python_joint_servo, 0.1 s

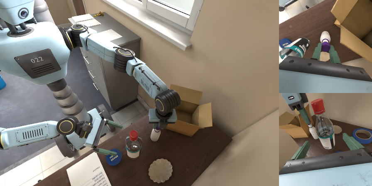R joints 72 11 -89 84 -160 31 -121, 569 144 161, 63 67 -38, 73 -68 0, 110. L joints 85 23 -75 29 76 -93 150, 626 341 156, -1 1 -100, 57 82 0, 26. Torso joints 277. Camera 777 94 722, -51 39 -77, 58 82 4
right.servo_j([1.249, 0.192, -1.557, 1.462, -2.795, 0.544, -2.121])
right.gripper.move(0.110)
left.servo_j([1.489, 0.396, -1.310, 0.500, 1.327, -1.621, 2.626])
left.gripper.move(0.026)
torso.move(0.277)

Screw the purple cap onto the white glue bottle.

left.servo_j([1.476, 0.394, -1.307, 0.495, 1.323, -1.608, 2.623])
left.gripper.move(0.000)
